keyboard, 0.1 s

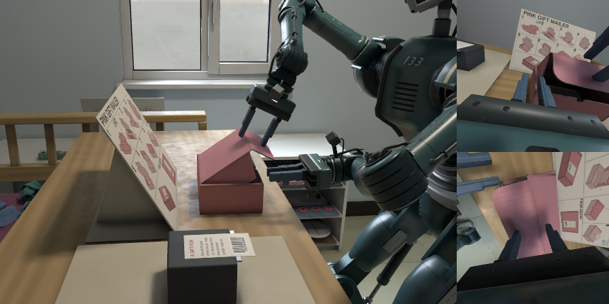R 67 296 1042, -41 91 -3, -91 -42 -8, 51. L 109 352 928, -99 6 -9, -9 -2 100, 20. Base. Camera 458, 1 31 95, 100 -2 0

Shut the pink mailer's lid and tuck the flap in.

R> x1 L> a14 r6 s15 i1 e1 l4 z5
